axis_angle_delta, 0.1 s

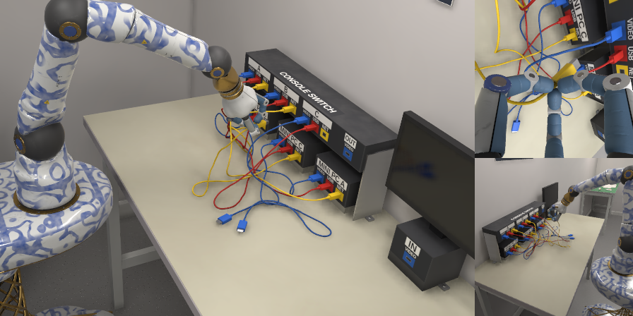R 568 -130 188, 55 11 -83, 57 -78 27, 5, tips 0 -9 132, 11 7 129, -8 5 132. Base. Camera -131 -1223 909, 43 72 -53, 88 -47 7

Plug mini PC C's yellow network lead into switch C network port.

position: 2.8 -4.5 0.3; rotation: -0.03 -0.09 -1.00 7.5; gripper: 0.0; thumb: 0.0 0.3 -0.2; index: 0.0 0.0 0.0; middle: 0.4 -0.4 -0.3
base: 0.0 0.0 0.0
